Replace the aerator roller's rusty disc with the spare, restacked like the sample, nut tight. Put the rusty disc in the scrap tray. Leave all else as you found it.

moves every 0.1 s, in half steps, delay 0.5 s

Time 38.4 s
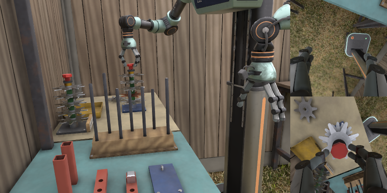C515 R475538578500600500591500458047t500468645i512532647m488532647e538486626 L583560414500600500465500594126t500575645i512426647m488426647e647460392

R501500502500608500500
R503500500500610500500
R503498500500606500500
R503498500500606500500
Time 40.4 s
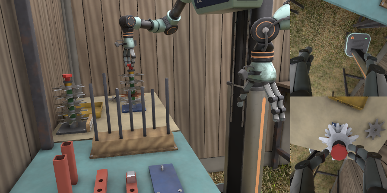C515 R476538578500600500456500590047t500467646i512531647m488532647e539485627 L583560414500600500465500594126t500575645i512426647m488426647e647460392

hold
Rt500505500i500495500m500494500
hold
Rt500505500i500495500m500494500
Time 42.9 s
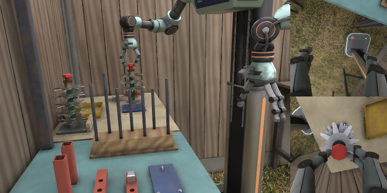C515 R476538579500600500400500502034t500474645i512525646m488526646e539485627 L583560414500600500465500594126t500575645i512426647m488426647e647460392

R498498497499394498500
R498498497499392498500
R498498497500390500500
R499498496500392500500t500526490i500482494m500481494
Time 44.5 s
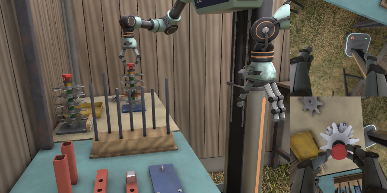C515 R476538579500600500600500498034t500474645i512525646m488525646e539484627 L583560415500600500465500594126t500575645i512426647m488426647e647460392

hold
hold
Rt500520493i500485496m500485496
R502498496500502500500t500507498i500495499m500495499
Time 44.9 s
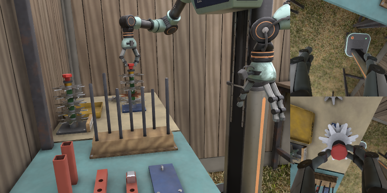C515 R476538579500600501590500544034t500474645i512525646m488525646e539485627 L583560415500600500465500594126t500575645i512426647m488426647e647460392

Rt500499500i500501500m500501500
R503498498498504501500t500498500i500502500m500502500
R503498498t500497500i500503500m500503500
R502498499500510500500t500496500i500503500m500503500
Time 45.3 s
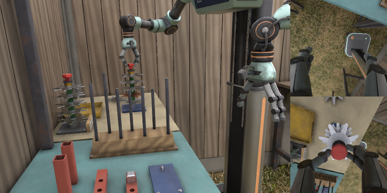C515 R476538579500600500589500545034t500474645i512525646m488525646e539485627 L583560415500600500465500594126t500575645i512426647m488426647e647460392

R502498499500542500500
R503498500500580500500t500498500
R503498500500602500500t500499500i500501500m500502500
R501498502500608500500t500499500i500501500m500501500
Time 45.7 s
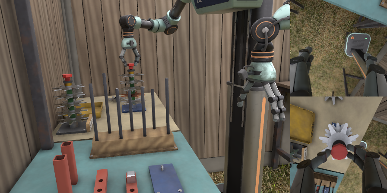C515 R476538579500600500590500544039t500472645i512528647m488528647e539485627 L583560415500600500465500594126t500575645i512426647m488426647e647460392

R501500502500606500500
R501500502500608500500i500501500
R503498500500608500500
R503498500501608502500
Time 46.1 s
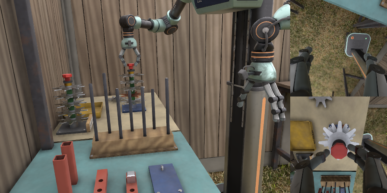C515 R476538578500600500600500506044t500469645i512530647m488530647e539485627 L583560414500600500465500594126t500575645i512426647m488426647e647460392

R501498502501606502500
R501498502500606500500
R501498502500608500500
R503500500500608500500
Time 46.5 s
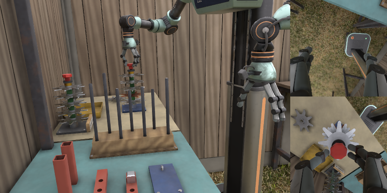C515 R476538578500600500575500433046t500468645i512531647m488531647e539485627 L583560414500600500465500594126t500575645i512426647m488426647e647460392

R503500500500608500500
R501498502500606500500
R501498502500608500500
R501498502500610500500
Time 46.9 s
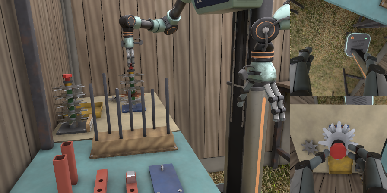C515 R476538578500600500516500401046t500468645i512531647m488531647e539485627 L583560414500600500465500594126t500575645i512426647m488426647e647460392

R503498500501610502500
R503498500501608502500
R503498500500608500500
R501498502498608501500
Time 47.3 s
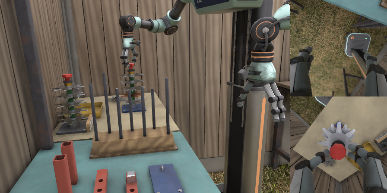C515 R476538579501600500435501424046t500468645i512531647m488531647e538485626 L583560414500600500465500594126t500575645i512426647m488426647e647460392

R501498502500606503500
R503500500500606500500
R503500500500606500500
R503498500500600500500
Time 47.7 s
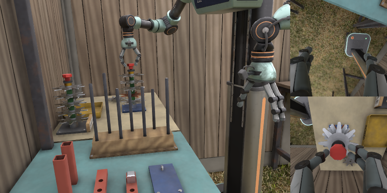C515 R476538579500600500400500494046t500468645i512531647m488531647e538485627 L583560414500600500465500594126t500575645i512426647m488426647e647460392

R503498500500564500500
R501498502500524500500
hold
hold
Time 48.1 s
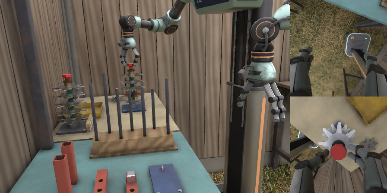C515 R476538579500600500425500566046t500468645i512531647m488531647e538484627 L583560414500600500465500594126t500575645i512426647m488426647e647460392

Rt500503501i500496500m500496500
Rt500504501i500495500m500495500
Rt500504500i500495500m500495500
R503498500500498500500t500505500i500495500m500495500
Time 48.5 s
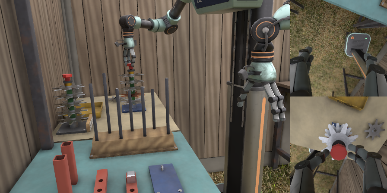C515 R476538579500600500455500589046t500468645i512531647m488531647e538484627 L583560414500600500465500594126t500575645i512426647m488426647e647460392

Rt500500499i500495500m500495500
R503498500500498500500t500512497i500492498m500492498
Rt500523492i500484495m500484495
R502498499500492500500t500531487i500479492m500478492
R503498500500456500500t500528488m500479492
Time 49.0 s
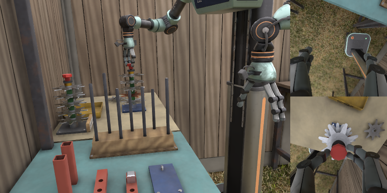C515 R476538579500600500455500589040t500470646i512527647m488527647e538484627 L583560414500600500465500594126t500575645i512426647m488426647e647460392

R501498502498416501500t500528489m500478492
R501498502498394501500t500526490m500479493
R501498502500392500500i500481494
R501498502500388500500
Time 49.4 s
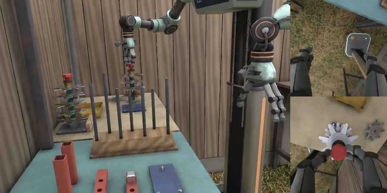C515 R476538579500600500454500589035t500472645i512524647m488525647e538484627 L583560414500600500465500594126t500575645i512426647m488426647e647460392

R500498503500386500500m500480493
R500498503500386500500
R498498501500388500500
R498498501500386500500
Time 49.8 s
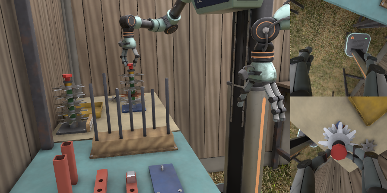C515 R476538579500600500412500547034t500473645i512524646m488525646e539484628 L583560414500600500465500594126t500575645i512426647m488426647e647460392

R498498501500388500500
R498498501500386500500
R498498501500388500500
R497498500500388500500
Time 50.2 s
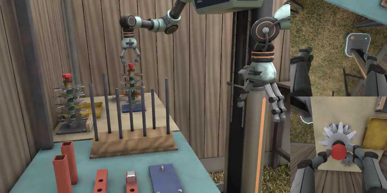C515 R476538579500600500406500467034t500473645i512524646m488525646e539484627 L583560414500600500465500594126t500575645i512426647m488426647e647460392

R497498500500388500500
R497498500500388500500
R499498498500384500500t500525491i500482494
R499496498500386500500
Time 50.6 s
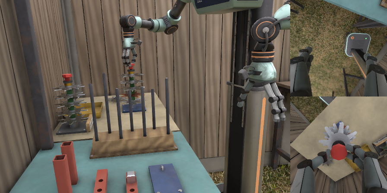C515 R476538579500600500460500408034t500473645i512524646m488525646e539484627 L583560414500600500465500594126t500575645i512426647m488426647e647460392

R499496498500388500500
R499496498500390500500
R500494497498386501500
R500494497500388500500
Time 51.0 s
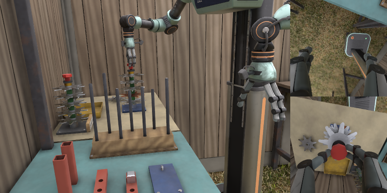C515 R476538579500600500540500408034t500473645i512524646m488525646e539484627 L583560415500600500465500594126t500575645i512426647m488426647e647460392

R502494499500396500500
R502496499500434500500
R502498499500474500500
hold
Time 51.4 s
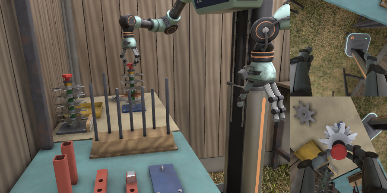C515 R476538579500600500594500467034t500473645i512524646m488525646e538484627 L583560415500600500465500594126t500575645i512426647m488426647e647460392

hold
R501488502
R500476497498500501500
R496474478497502502500
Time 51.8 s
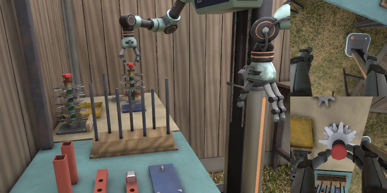C515 R476537579500600500597500525034t500473645i512524646m488525646e538484628 L583560415500600500465500594126t500575645i512426647m488426647e647460392

R490482455496504505500
R481496433493506508500
R470512418493508510500
R465536414493510510500
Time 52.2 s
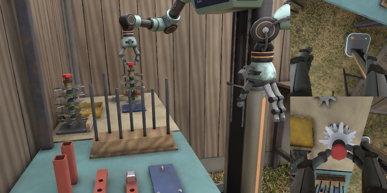C515 R476536579500600500596500526034t500473645i512524646m488525646e538483628 L583560414500600500465500594126t500575645i512426647m488426647e647460392

R464554423493510508500
R466572433495510504500
R471580447498510501500
R476590453500510500500
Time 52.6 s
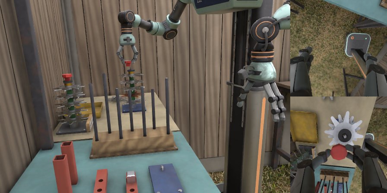C515 R472533568496600496597505523034t500473645i512524646m488525646e536492619 L583560415500600500465500594126t500575645i512426647m488426647e647460392

R481592460502510499500
R489594461505510496500
R495596462505508494500
R500592466505508494500
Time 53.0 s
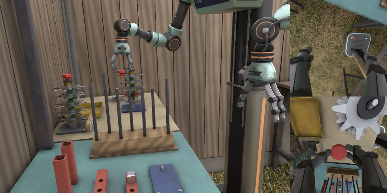C515 R465544553492599493598509517034t500473645i512524646m488525646e538509592 L583560414500600500465500594126t500575645i512426647m488426647e647460392

R503586470504508495500
R508578474503508498500
R511572477503506498500
R510558483503506498500
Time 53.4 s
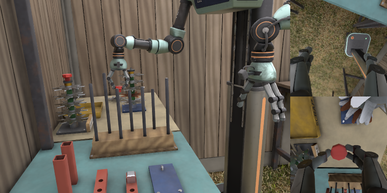C515 R461566543494600495599506509034t500473645i512524646m488525646e539513574 L583560414500600500465500594126t500575645i512426647m488426647e647460392

R508552487
R505546494502502499500
R503538498500502500500
R503528500
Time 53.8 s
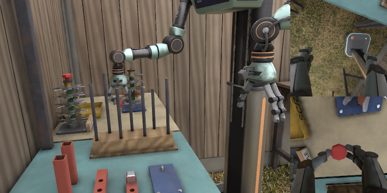C515 R461585536498600499600502504034t500473645i512524646m488525646e537513564 L583560414500600500465500594126t500575645i512426647m488426647e647460392

R501520502
hold
R501502502
hold
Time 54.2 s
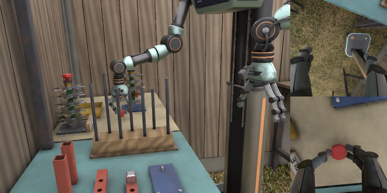C515 R463596533500600501600500501034t500473645i512524646m488525646e534512559 L583560414500600500465500594126t500575645i512426647m488426647e647460392

hold
Rt500519494i500486496m500485495
Rt500506499i500495499m500495499
Rt500499500i500501500m500501500
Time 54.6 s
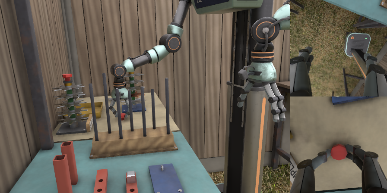C515 R462600533499600500600501501034t500473645i512524646m488525646e532511558 L583560414500600500465500594126t500575645i512426647m488426647e647460392

Rt500498500i500502500m500502500
Rt500497500i500503500m500503500
R502496503t500497500i500504500m500504500
R501476502t500491500i500510500m500510500
R501450504t500493500m500508500
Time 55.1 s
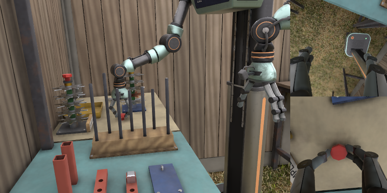C515 R463600533499600500600501501035t500472645i512524646m488525646e532511558 L583560414500600500465500594126t500575645i512426647m488426647e647460392

R504426509t500495500
R511410515497500500500i500503500
R518398521496500501500
R524398527496500501500
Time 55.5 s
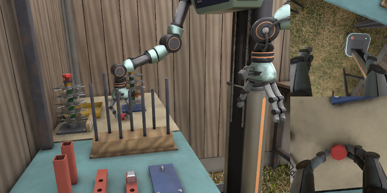C515 R463599533500600500600500501042t500469645i512528647m488529647e533511558 L583560414500600501465500594126t500575645i512426647m488426647e647460392

R529400533496500501500
R532404541496500501500
R534408550
R532412558
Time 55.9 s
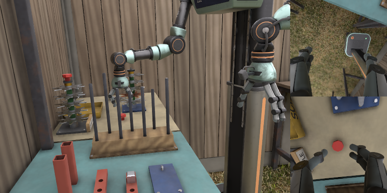C515 R464583535499600499600501501055t500463645i512536646m488536647e538514561 L583560414500600501465499594126t500575645i512426647m488426647e647460392

R531420569
R528430579
R521442591502500499500
R512456598503500498500
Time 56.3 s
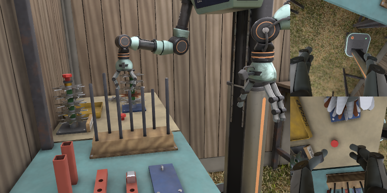C515 R469564541498600496600502501056t500463645i512536646m488536647e544515571 L583560414500600501465500594126t500575645i512426647m488426647e647460392

R502472590505500496500
R496484582
R491500563503500498500
R493512542
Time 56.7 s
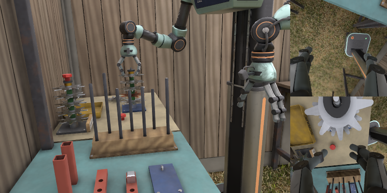C515 R476547554498600496600502501056t500463645i512536646m488536647e545511592 L583560414500600501465499594126t500575645i512426647m488426647e647460392

R497522520
R500522507
R503516500
hold
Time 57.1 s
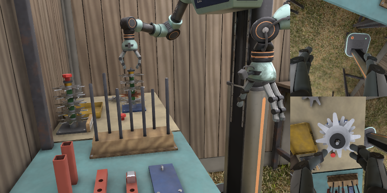C515 R476541575499600499600501501056t500463645i512536646m488536647e541493620 L583560415500600500465500594126t500575645i512426647m488426647e647460392

hold
hold
R500498500t500508500i500492500m500492500
Rt500512500i500488500m500488500
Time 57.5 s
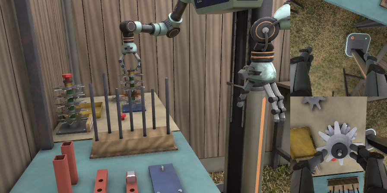C515 R475545579500600500600500501056t500463645i512536646m488536647e541489624 L583560414500600500465500594126t500575645i512426647m488426647e647460392

Rt500512500i500488500m500488500
R501498502t500511500i500488500m500488500
Rt500501499i500499499m500499499
Rt500504498i500497498m500497498
Rt500508496i500494497m500494497
Rt500509497i500493498
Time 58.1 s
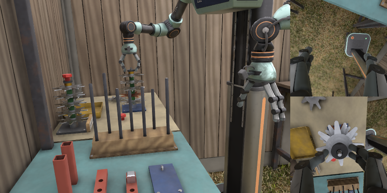C515 R475546579500600500600500501045t500468646i512531647m488531647e542490623 L583560414500600500465500594126t500575645i512426647m488426647e647460392

Rt500510497i500491498m500491498
R501496502t500509498
R501486502
R503476500
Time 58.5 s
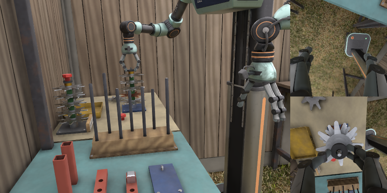C515 R476546579500600500600500501036t500473645i512527646m488527646e541490623 L583560414500600500465500594126t500575645i512426647m488426647e647460392

R501464502
R500458497
R500466476498500501500
R496480451496500501500
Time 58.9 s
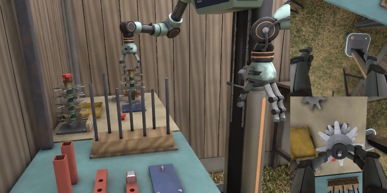C515 R475545579500600500600500501035t500475645i512527646m488526646e541490623 L583560414500600500465500594126t500575645i512426647m488426647e647460392

R489500427496500501500
R482514414495500504500
R476534409495500504500
R472554414497500502500
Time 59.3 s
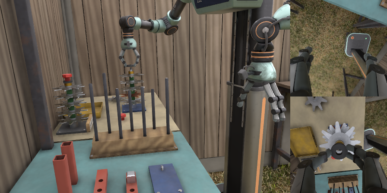C515 R475538578499600500600501501035t500474645i512526646m488526646e539485626 L583560415500600500465500594126t500575645i512426647m488426647e647460392

R473570423
R476580436
R478588446503500500500
R480594453
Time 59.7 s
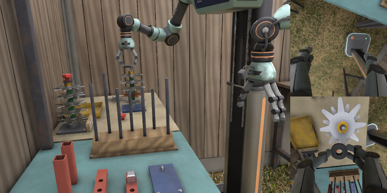C515 R472539562498600496600502501035t500474645i512526646m488526646e538501608 L583560414500600500465500594126t500575645i512426647m488426647e647460392

R483594460503500500500
R488592467503500500500
R493586470503500500500
R495578476503500500500 L501498502
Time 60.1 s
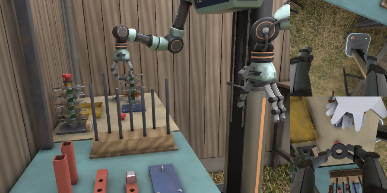C515 R466555546498600495600502501035t500474645i512526646m488526646e539513581 L583560414500600500465500594126t500575645i512426647m488426647e647460392

R500568483
R501560487502500499500
R501550492
R502542496
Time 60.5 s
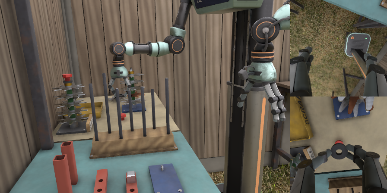C515 R463573538499600498600501501035t500474645i512526646m488526646e538514567 L583560414500600500465500594126t500575645i512426647m488426647e647460392

R502532499
R501522502
R501512502
hold
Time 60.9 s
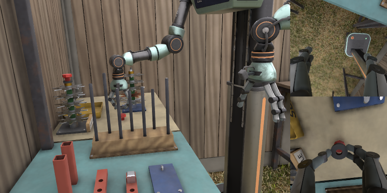C515 R462590534500600500600500501035t500474645i512526646m488526646e535513560 L583560414500600500465500594126t500575645i512426647m488426647e647460392

hold
hold
Rt500508498i500493499m500494499
Rt500504499i500497499m500497499
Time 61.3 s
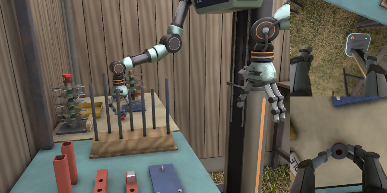C515 R462596533500600500600500501035t500474645i512526646m488526646e533512558 L583560414500600500465500594126t500575645i512426647m488426647e647460392

Rt500499500i500501500m500501500
R501498502t500498500i500502500m500502500
R501490502t500497500i500503500m500503500
R501482502t500496500i500504500m500504500
R500476503t500491500i500508500m500508500
R500474503i500506500
R502482503
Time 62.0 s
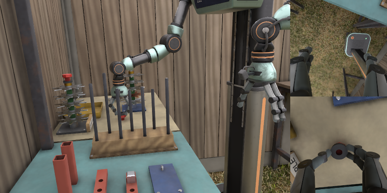C515 R462596533500600500600500501036t500474645i512527646m488527646e533512558 L583560414500600500465500594126t500575645i512426647m488426647e647460392

hold
hold
hold
hold
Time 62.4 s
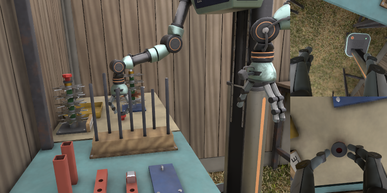C515 R462593533500600500600500501045t500469645i512531646m488531646e534512559 L583560414500600500465500594126t500575645i512426647m488426647e647460392

R501498502
R501494502t500504500i500497500m500497500
R502480506t500503500i500498500m500498500
R505460514i500497500m500497500
R508434524t500503500i500498500m500498500
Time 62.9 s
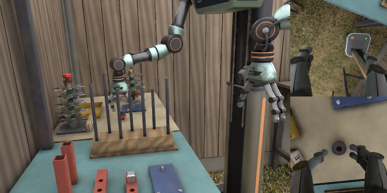C515 R462591533500600500600500501055t500463645i512535646m488536646e535512559 L583560414500600500465500594126t500575645i512426647m488426647e647460392

R514412532498502501500t500507499i500494500m500495500
R520400535497502500500t500502500i500499500m500499500
R527398537496500498500t500499500
R532400541
R537402545497500500500
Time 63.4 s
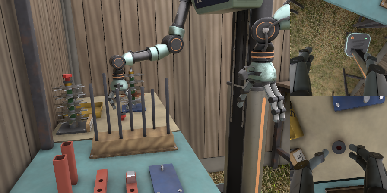C515 R462589534500600500600500501051t500466645i512533646m488534646e536513561 L583560414500600500465500594126t500575645i512426647m488426647e647460392

R540410558
R537422572
R529442590502500499500
R520460602
